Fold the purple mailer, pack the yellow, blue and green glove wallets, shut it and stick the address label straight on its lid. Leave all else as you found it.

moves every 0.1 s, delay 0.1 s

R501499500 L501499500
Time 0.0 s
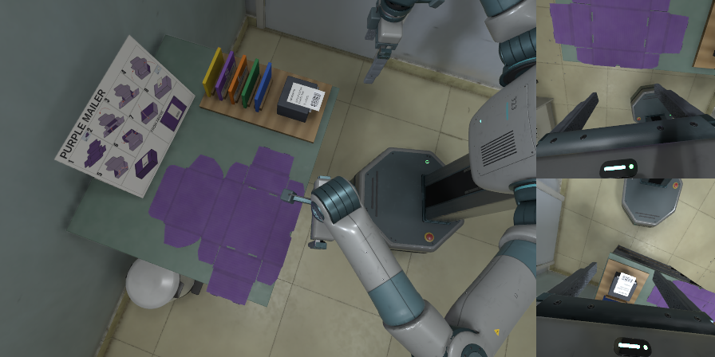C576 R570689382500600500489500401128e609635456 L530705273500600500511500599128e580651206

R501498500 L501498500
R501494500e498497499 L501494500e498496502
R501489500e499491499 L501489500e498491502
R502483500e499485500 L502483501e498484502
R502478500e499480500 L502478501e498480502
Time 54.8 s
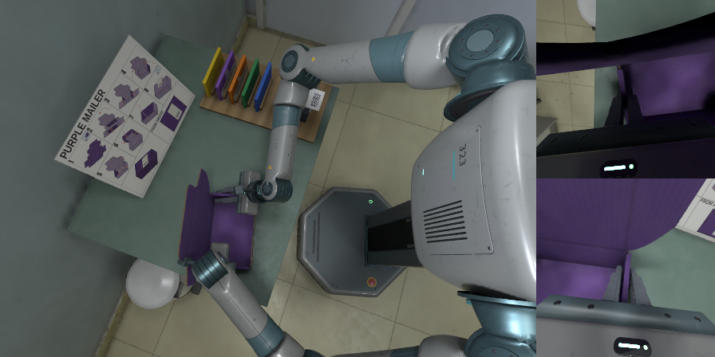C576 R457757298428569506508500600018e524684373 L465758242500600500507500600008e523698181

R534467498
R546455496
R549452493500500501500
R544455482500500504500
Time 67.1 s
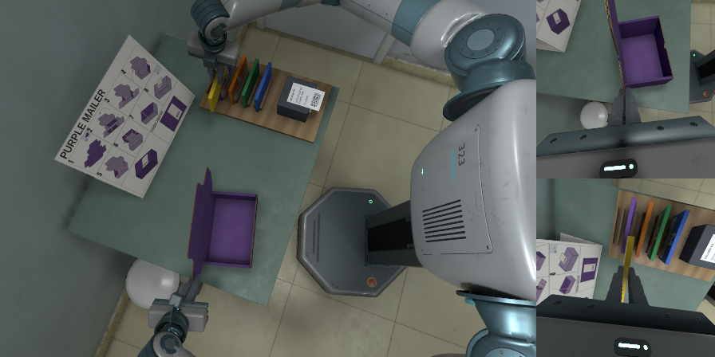C576 R463713374485599504596515477011e545658416 L449727235504587550600500492002e517676155

R535501410501489514500
R534502409501490513500
R529503409501492512500
R522505408501494511500
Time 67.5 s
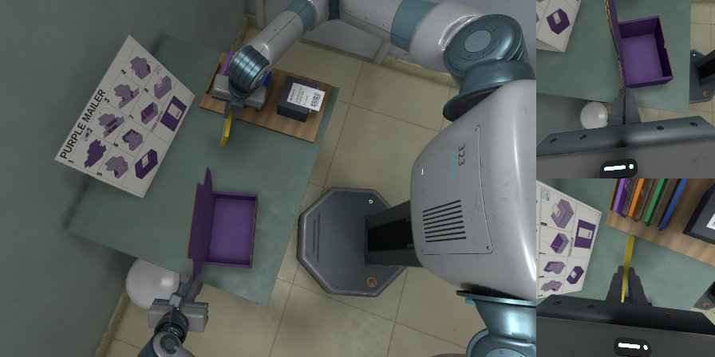C576 R473713344469595504594531489011e542667409 L449727235504587550600500492002e517676155

R514507407501496509500
R509508407500498508500
R506509406499499506500
R506509407499500506500
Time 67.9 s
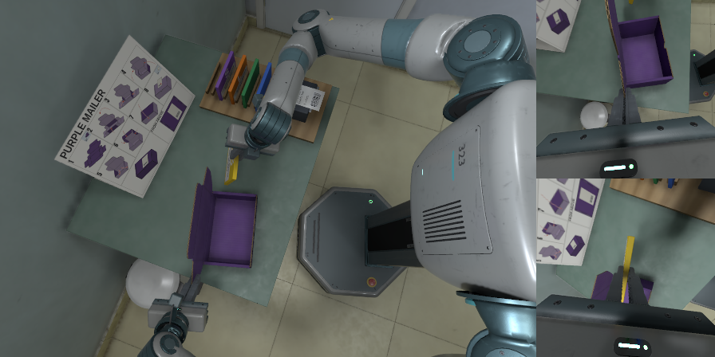C576 R476716313460591504591540492011e529680387 L448727235504587550600500492002e517676155

R506509407500500506500
R505510410500500507500
R502513417500500507500
R497520431
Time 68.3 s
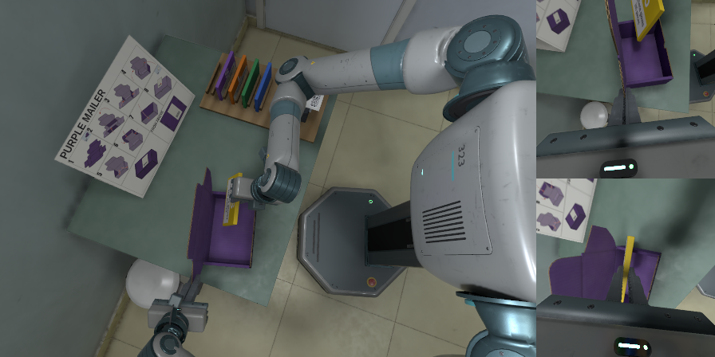C576 R476720282453588504588547492011e520688358 L448727235504587550600500492002e517676155

R488531455500499503500
R480541478499499502500
R476544495
R477542502
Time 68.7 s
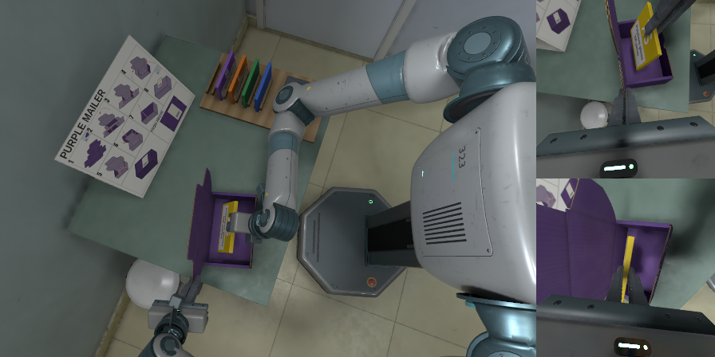C576 R470732270451587504587549493011e520691348 L448727235504587550600500492002e517676155

R480535504
R485527503
R491516503
hold
